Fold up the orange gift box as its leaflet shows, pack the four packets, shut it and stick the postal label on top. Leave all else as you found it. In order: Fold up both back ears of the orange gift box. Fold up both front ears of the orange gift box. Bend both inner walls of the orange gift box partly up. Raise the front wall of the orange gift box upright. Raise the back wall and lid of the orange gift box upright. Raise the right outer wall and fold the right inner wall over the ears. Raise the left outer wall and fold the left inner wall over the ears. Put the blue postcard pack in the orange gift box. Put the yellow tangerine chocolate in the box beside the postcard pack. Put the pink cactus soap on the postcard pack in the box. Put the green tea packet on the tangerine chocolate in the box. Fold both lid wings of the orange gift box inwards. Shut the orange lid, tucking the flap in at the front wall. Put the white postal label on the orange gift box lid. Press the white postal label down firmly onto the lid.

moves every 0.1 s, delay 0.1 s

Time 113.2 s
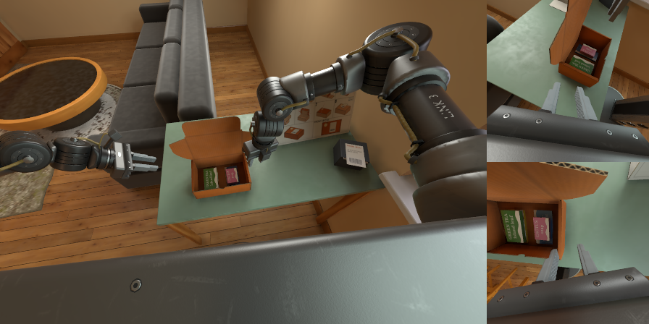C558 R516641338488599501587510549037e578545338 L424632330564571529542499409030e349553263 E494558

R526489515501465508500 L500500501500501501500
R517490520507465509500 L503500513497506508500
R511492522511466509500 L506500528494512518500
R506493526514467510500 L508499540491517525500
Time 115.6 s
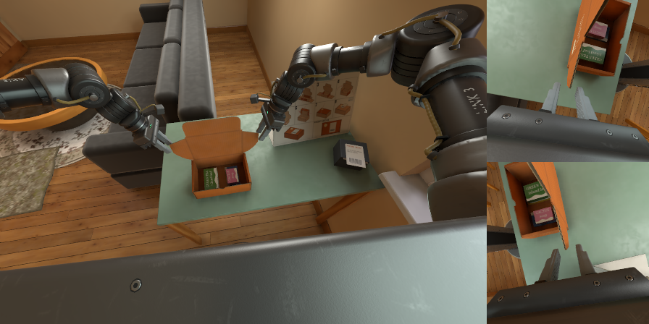C558 R517632363465593491483503598031e587539336 L434632348536593503517497401030e375542301 E494558

L507500500500500500500
hold
hold
hold
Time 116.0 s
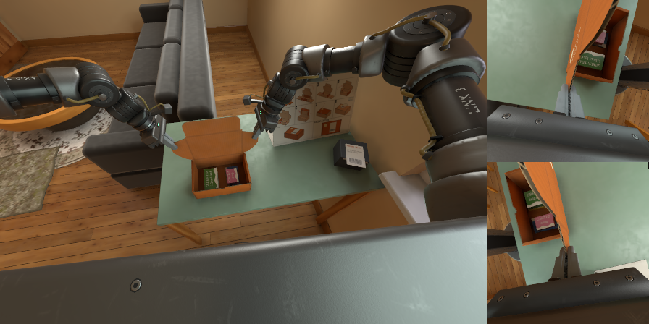C558 R513632362465593492484502599002e585539337 L438632349536593503517497401002e377542303 E494558

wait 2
R500500500500501500500 L500499499500499500500
R500499498500507500500 L500499497500493500500
R501499494500515500500 L501499494500485500500e493501493
R500500489500524500500 L503499490500476500500e489501490
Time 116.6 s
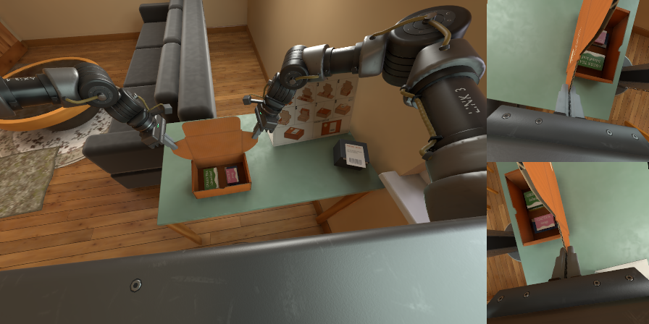C558 R513632362465594493487503599001e585539336 L438632349535593505520497402002e376543302 E494558

R500500486500530500500 L505499488499469501500
R498499485500534500500 L507499487499465501500
R496499486500536499500e497502501 L509499488499464501500
R493500487500536499500e488499503 L510501489499464501500
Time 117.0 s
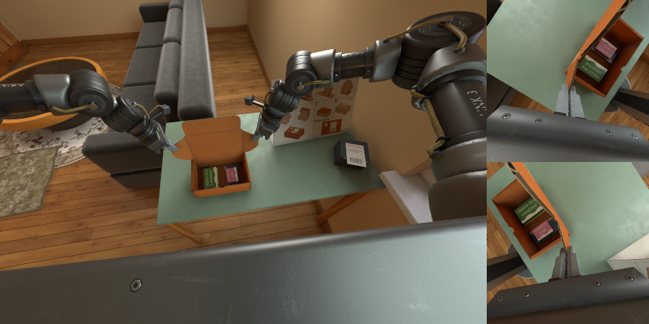C558 R513631357466594507525502597001e590541335 L440631345530594518556498417002e373542299 E494558

R492500488500537499500e481498504 L511500490499464501500
R491501488500536499500e470500506 L512500492499464501500
R490500490500535499500e464498506 L513499494499465501500
R490500492500533499500e460497505 L513500496499467501500
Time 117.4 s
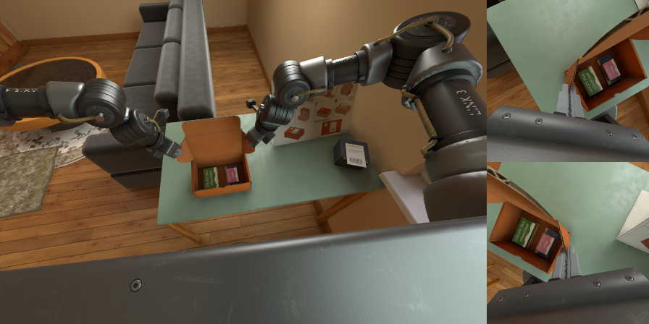C558 R510631352474594523569501572002e584541337 L444631341517594530589499454002e378543304 E494558

R491501494500529499538e462498503 L512501497499472501538
R494500496500518500500e477497501 L508500498499482500500
R497500498500507500500e491497500
hold
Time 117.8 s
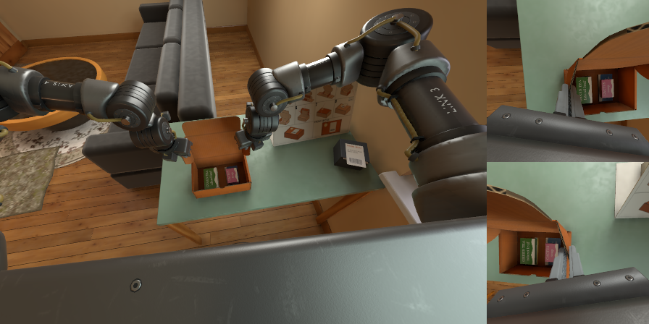C558 R506632349486594531591501541014e570540338 L449631339504594534600499491009e391541312 E494558

hold
hold
R502499498500499500518 L499500497500501500518
R510499486500494500500 L495499483500505500500
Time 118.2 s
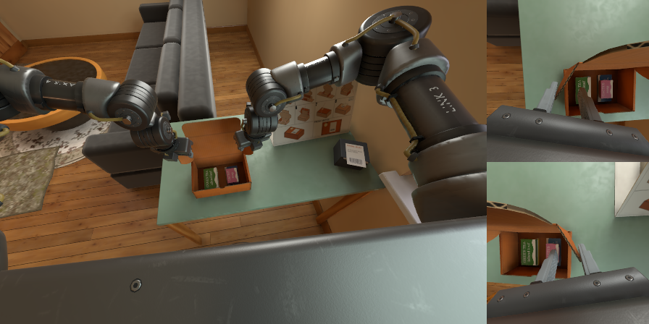C558 R506632349486594531592501540040e570540338 L449631339503594533600499492040e391541312 E494558

R520499477500488501500 L489499472500512500500
R523500488502479503500 L482500482503521498500
R522502509504472506500 L477502501505528495500
R520503523505468507500 L473503515507531494500
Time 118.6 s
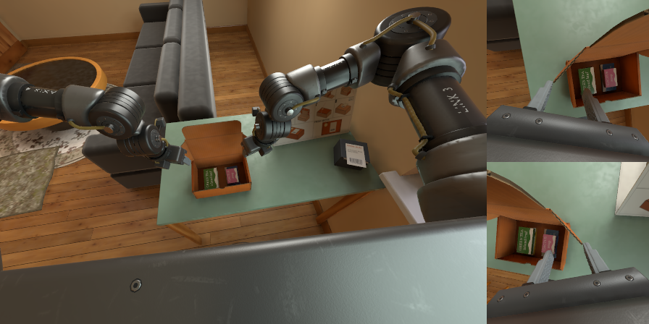C558 R512631344479593529584502554058e580540337 L445631332510594533597498476058e382542307 E494558

R519503527505468508500 L472503519508533494500
R519503526505468508500 L473502519509533494500
R519502524505468509500e529510488 L475501517509532493500e473507463
R514502524506469513500e531512484 L480501519509531490500e486501481
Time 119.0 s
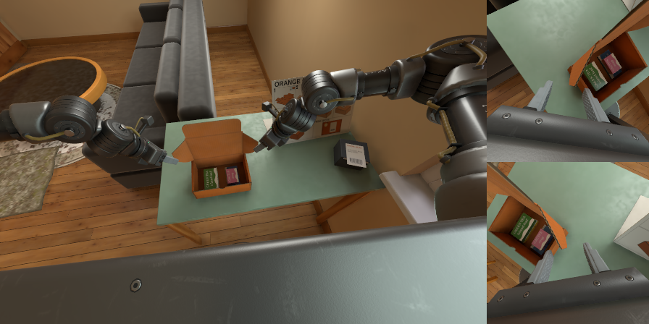C558 R520633353459589521552504585058e606548330 L434632338532589533577496437058e362550286 E494558

R507502525506470517500 L485502522510529486500e491510486
R500504526504473521500 L492503526511527482500
R491502525503475523500 L500503525510524479500
R481501517502477525500 L512501522510523476500
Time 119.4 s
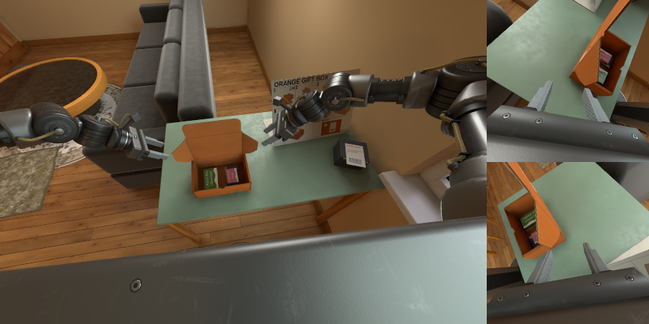C558 R523634363436576505513504599058e614554326 L428633347559577526545495411058e357554280 E494558

R474502505500479524500 L523502513508521476500
R477501491499487520500 L526501500506514481500
R483499481499495514500 L523499488503505487500
R486498475 L522498481
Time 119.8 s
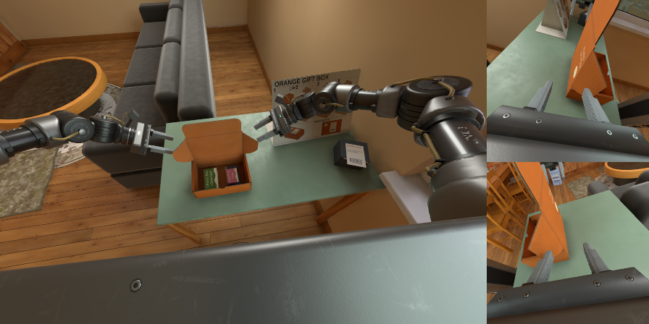C558 R515634366416552485484503599058e607565327 L435634352584552513517497402058e363563286 E494558

R483497476 L523497483
R479498482 L525498489501500499500
R478501487 L525501495
R477501492 L524501500
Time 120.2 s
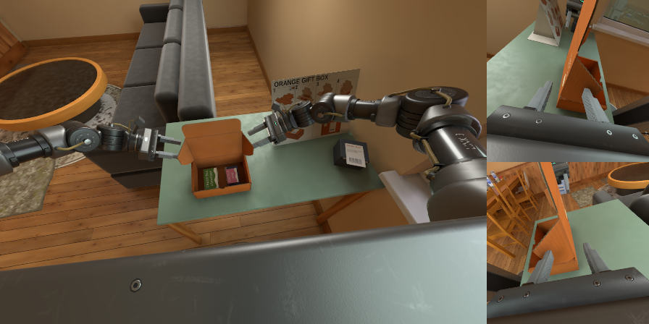C558 R508634358413547485484502599058e608569327 L444633347587547514517497401058e362567284 E494558

R478500495500500501482 L522500503500500500482
R479500496 L522499503
R480500496500500500468 L521500503500500500468
R481500499 L519500505
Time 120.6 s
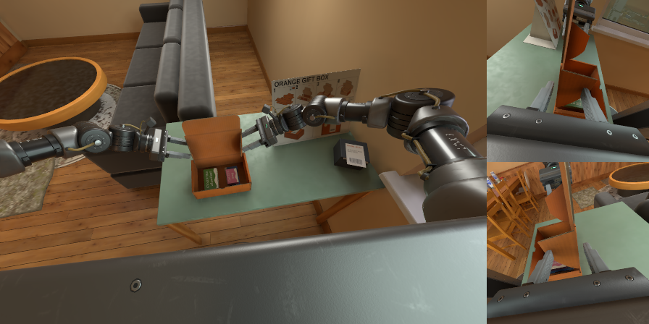C558 R500634355413547484483502599057e604571328 L453634347587547513516497401045e365569287 E494558

R483500503500500500472 L516501508500499500483
R487500505 L511500510500499500500
R491500506500500500493 L507500509500500500485
R494500508500501500485 L503500509
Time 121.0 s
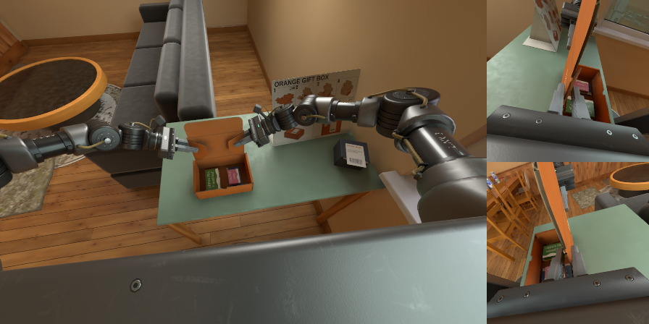C558 R493634356413547484483502598014e599572329 L459634350587547514517497401015e369570290 E494558

R495500508 L503500508
R495500506
hold
L504500501
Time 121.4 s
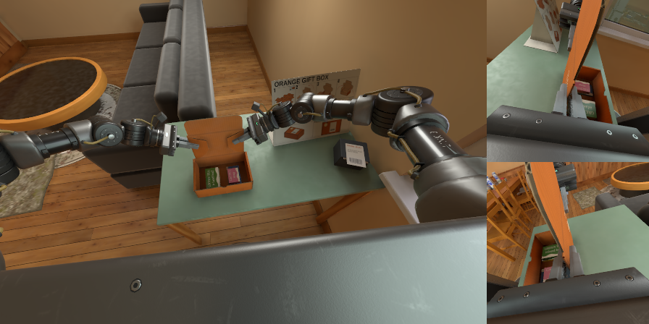C558 R492634358413547482482503598008e596571330 L459634353587547513516497401006e370570292 E494558

hold
hold
R499499501500502500510 L501499500500499500511
R502497502500502500525 L498497499500499500527
R505496502 L496496499
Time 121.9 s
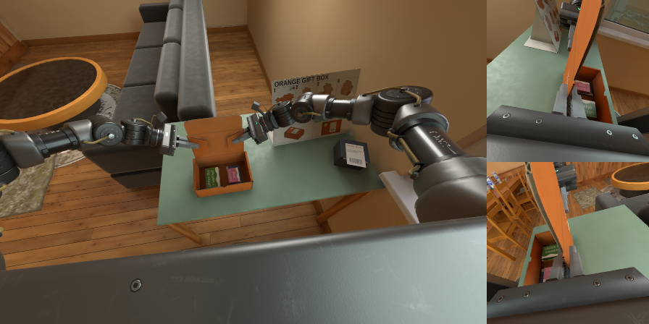C558 R492634358413547482481503598009e596571330 L459634353587547512516497401008e370570292 E494558

R507496502501502500534 L493495499500499500534
R508496501 L492495499
R511494502 L489494499
R529484506 L472485496
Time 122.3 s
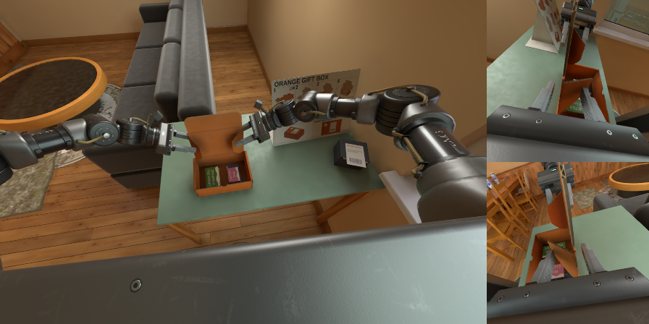C558 R495632359413547484483502599050e598570330 L456632353587547513516497401050e369569291 E494558

R546477505500500501496 L455471493499500503507
R543488488499500505500 L457456490498500512500
R526508465499500510492 L475447489497500521509e488439493
R508527450499500514500 L496444492496501530500
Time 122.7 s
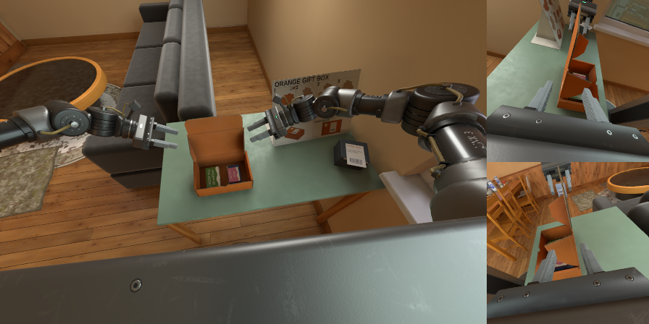C558 R509627357411543484483502599042e611566326 L442619350582556513517497402064e362559285 E494558

R498536447499500515500 L511446497496502535507
R492545449498500514500 L525453506497505537500
R493546458499500512500 L534464516497507536506
R496535475500500507500 L544478526498510533500
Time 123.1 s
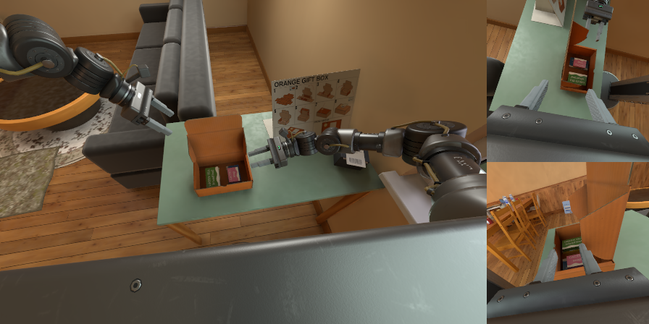C558 R508642337405525484483500599042e618583315 L447599350549587507514500401079e369531294 E494558

R498520490500500503497 L551488533499512530504
R499507500 L553495536499513527500
R500503500 L550497535499513525500
L537497525500509518500
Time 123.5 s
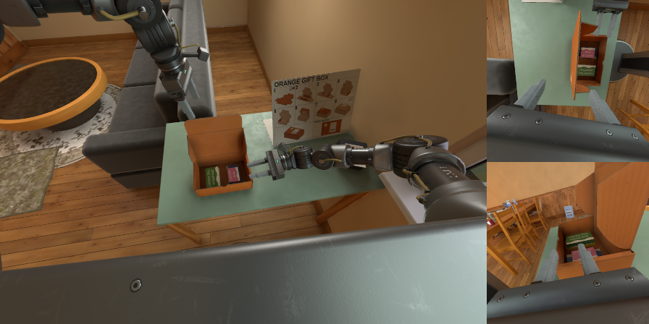C558 R507650333403521484483499599039e615592311 L465595363513599500498500400083e411513314 E494558

L522497513501505510500
L506499504
L499500501
hold
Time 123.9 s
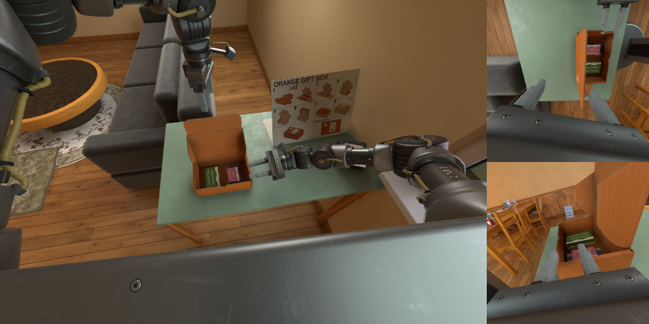C558 R507650333404521484483499599039e615592312 L473594368500600500491500400083e437512318 E494558

hold
hold
hold
hold
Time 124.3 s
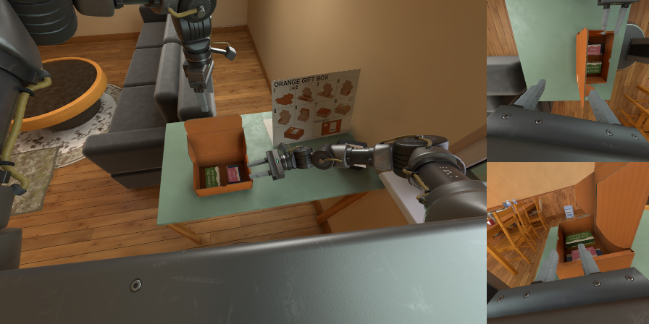C558 R507650333404521484483500599039e615592311 L473594368500600500491500400083e437512318 E494558

hold
hold
R503505505 L501507502
R505509508499499500500 L502514504
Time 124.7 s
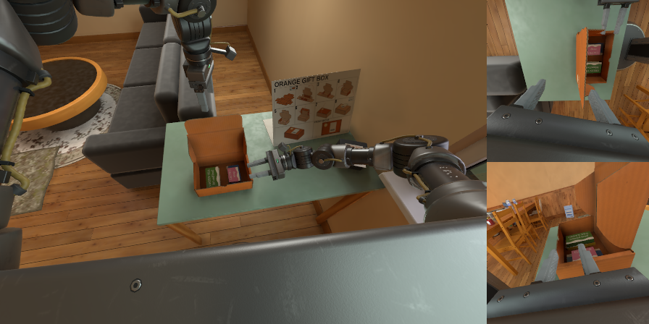C558 R508650333404521484483500599039e616592312 L473594368500600500491500400083e438512318 E494558

R504512507 L503519506
R500511503 L502518506
R499510500 L501515504
R501512499 L500511500
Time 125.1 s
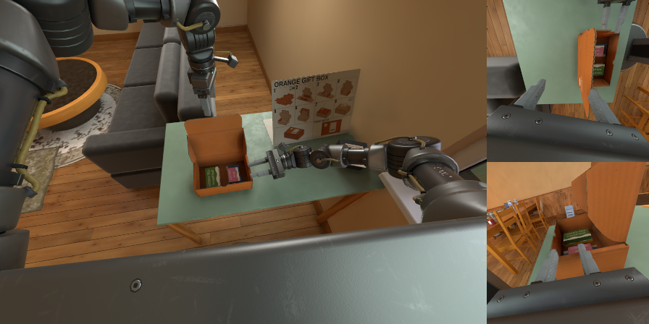C558 R508653335403520483482500598039e613594312 L474601370500600500491500400083e440516319 E494558

R501512498 L501506497
L501504493
L502504490
L502506488
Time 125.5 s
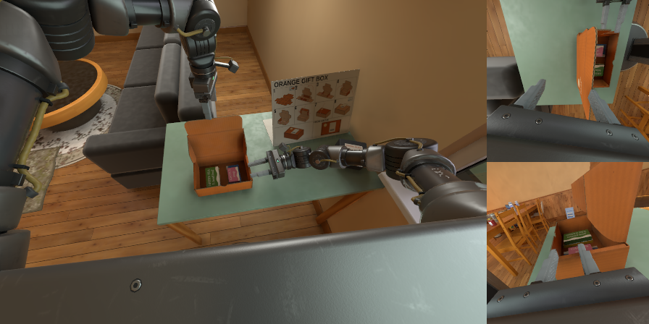C558 R508653336403518483482500598039e612595313 L475603369500600500491500400083e439518321 E494558

L502508485
L503511483
L503515483
R500512500 L502520485
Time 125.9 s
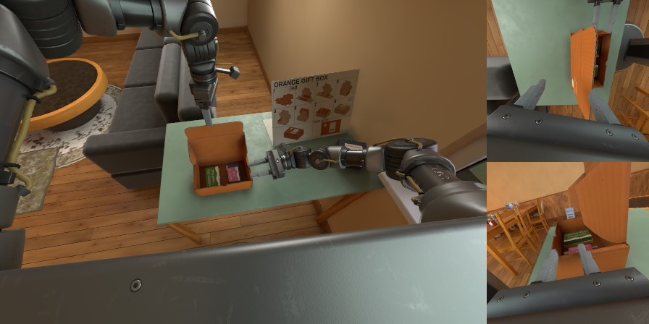C558 R508653336403518483482500598039e612595313 L476603362500600499491499400083e434517321 E494558

L502526486
L501532488
L501532491
L501529493
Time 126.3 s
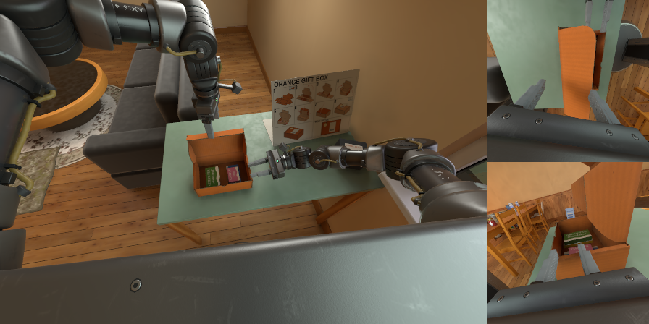C558 R508653336403517483482500598039e612595312 L477612354500600499491499400083e431520321 E494558

L500526495
L500524499501500501500e502511503
L499522504
L498521505500500500472
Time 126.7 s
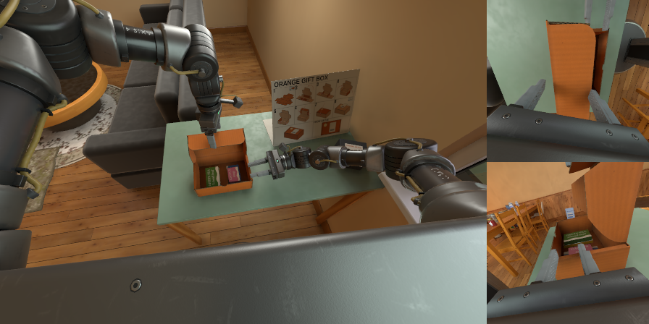C558 R508653336403518483482500598039e612595313 L478621352500600499491499400083e430526323 E494558

L500521496
L502521485
L504519479
L504516480
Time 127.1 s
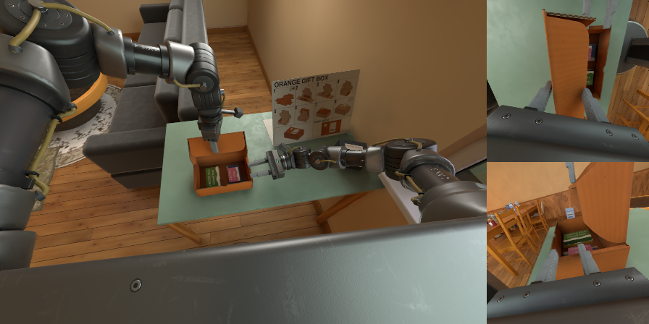C558 R508654336403518483482500598039e613595312 L478629348500600499491499400055e430531324 E494558

L503516482502501501500
L503517484505501501500
L503519484512500503500
L502520484519500504500
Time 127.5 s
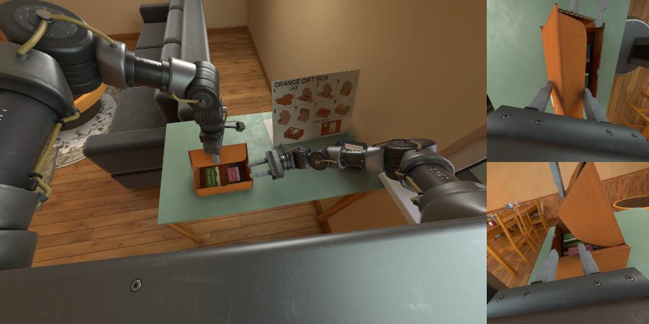C558 R508654336403518483482500598039e612595312 L479634341499600505491505401056e429534324 E494558

L502521484523501505500
L502524483523501505500
L502523488524500505500
L501522491523500505500
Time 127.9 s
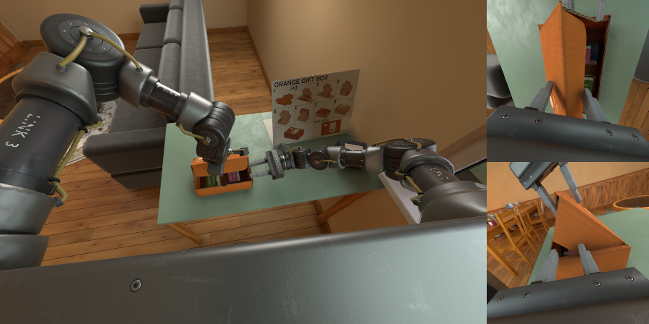C558 R508654336403518483482500598039e612595313 L480642335493593537490536407055e438539325 E494558

L501522493523501505500
R504510500 L502520494519501504506e563531487
R506503500 L503515489501501500500
R512496501 L503509484482500497500
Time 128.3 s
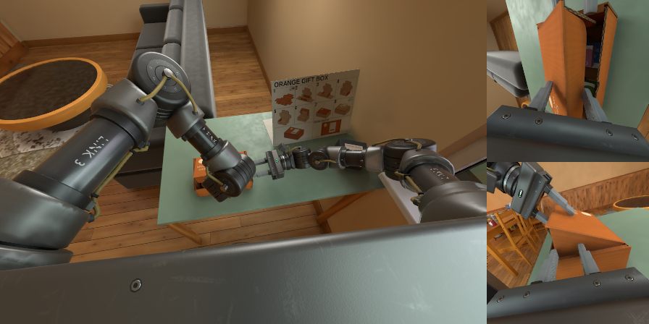C558 R508654336403518483482500598039e612595312 L481650331489579561488560421062e462551322 E494558

R525486505 L502506483471500495497
R535477508501500497497 L502507482470501495500
R543473510501500496500 L503507486475501495500
R542475509501500494500e527463498 L503509490481501496500
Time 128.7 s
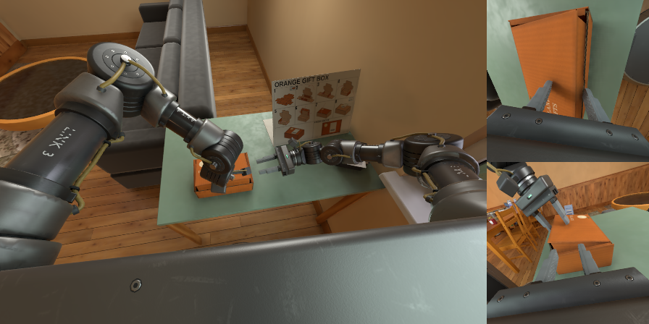C558 R519647337404522483483500599036e620589310 L482652324494595529490529405060e446548324 E494558

R529483507e517473499 L502511495487500498500
R514492505501499498500e508487499 L501512498492500499500
R504498501500499499500e502497500 L500511499
R501499501 L499509500
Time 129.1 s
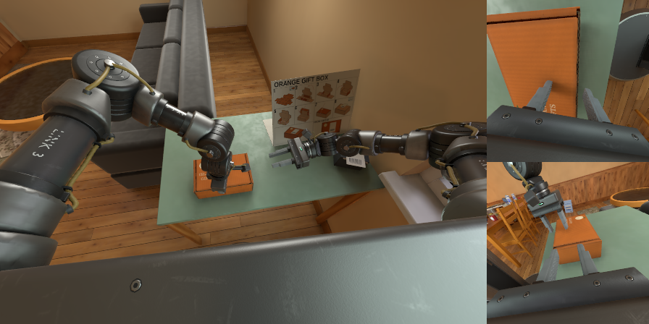C558 R529641340405527483483500598036e628578309 L483656322497599514491513401059e437551325 E494558

hold
hold
hold
L499502500499500500500
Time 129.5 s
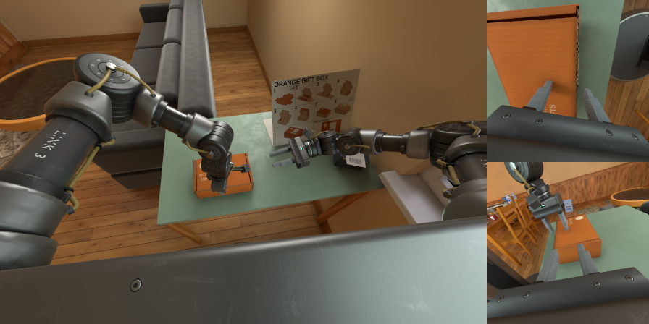C558 R529641340405527483482500598036e628578310 L483657322497599514491514401059e437553325 E494558

hold
hold
L495482505499498494495
L490464511498497487482
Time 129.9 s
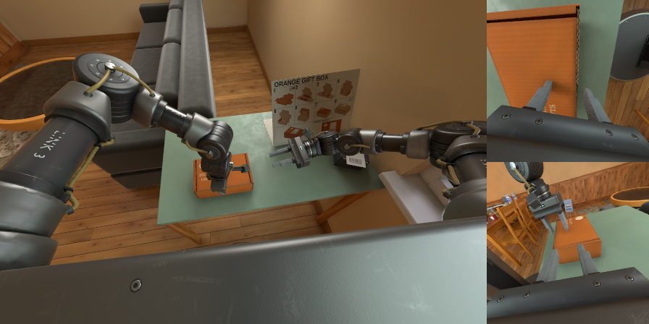C558 R529641340405527483482500598036e628578310 L483657322498599513491513401059e436552325 E494558

L484461519497495478500
L480473522496493472485
L476481525496492468500e400514463
L476483527496492467487e408520455
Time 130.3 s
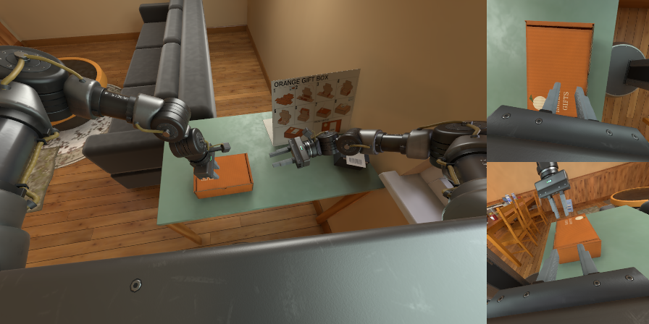C558 R529641340405527483482500598036e628578310 L477644329528595510502510401029e408547320 E494558

L477483528497492466500e425525453
L478483526497492468500
L483488519498495478500
L490493510499497488500
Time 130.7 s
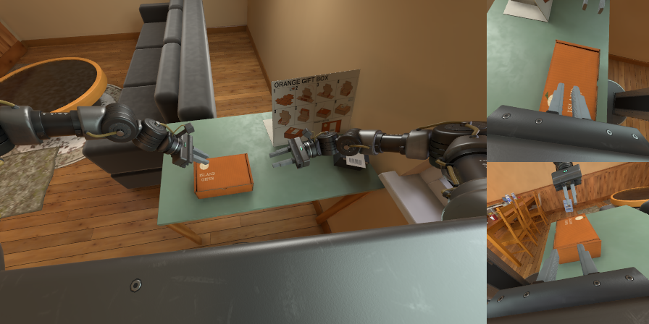C558 R529642340405527483482500598036e628578310 L467638340565575511516501401016e377556302 E494558

L498498504
L500500501500499499497
L501500500500500500497
L500500499
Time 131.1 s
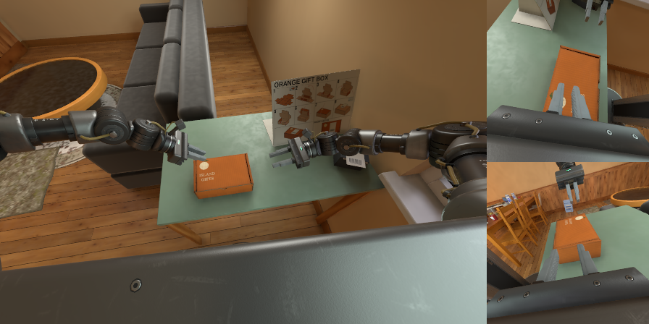C558 R529642340405527483482500598036e627578310 L466637341569571512517500402016e373558298 E494558

hold
hold
hold
hold
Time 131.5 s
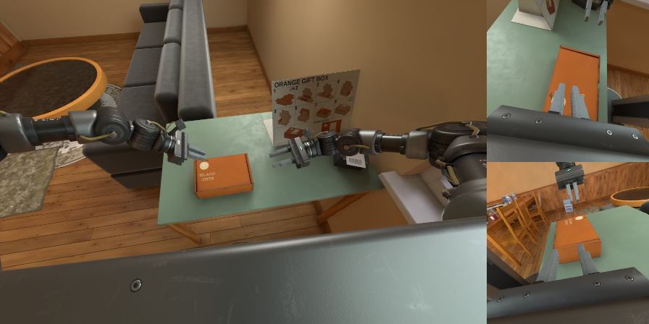C558 R529642340405527483482500598036e628578310 L466637341569571512517500401013e373558298 E494558

hold
B499500500
B491500500
B476500500
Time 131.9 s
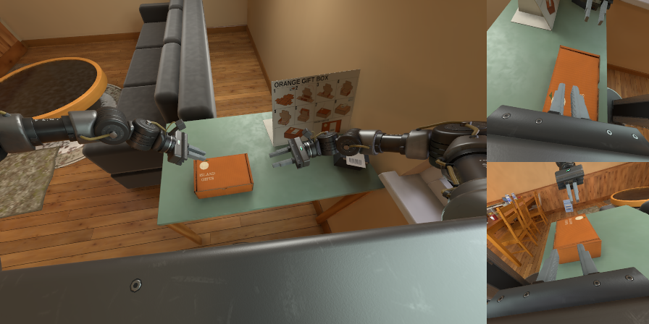C558 R529642340405527483482500598036e628578310 L466637341569571512517500401013e373558298 E494558

B460500500
B449500500
B445500500
B449500500
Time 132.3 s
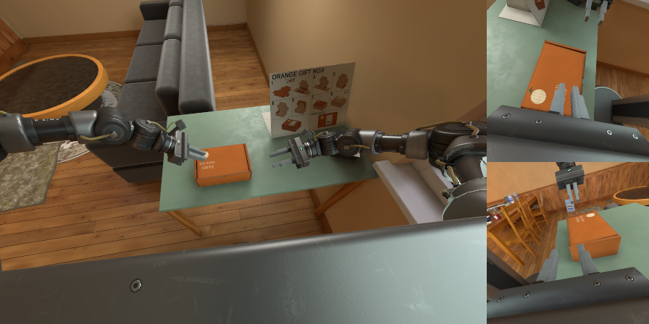C558 R529642340405527483482500598036e627578312 L466637341569571512517500401013e373558301 E494558

B460500499
B476500499
hold
hold
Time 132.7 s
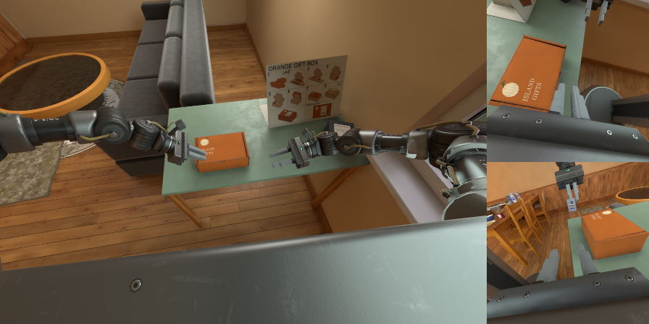C558 R529641340405527483483500598036e628578311 L466636342569571512517500401013e373559300 E494558

hold
hold
hold
R510495502493510506500 L502500518
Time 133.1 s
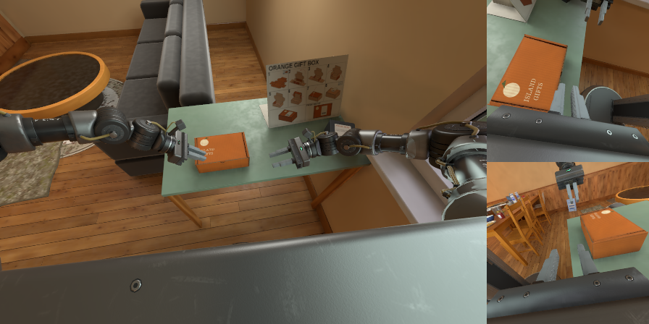C558 R529642340405527483482500598036e628578309 L466637341569571512517500401013e373558298 E494558

R521493508486521512500 L503503540
R530493511481527516500 L505504553
R531492512481527517500 L507503552
R531491511481528517500 L506502551501500500500
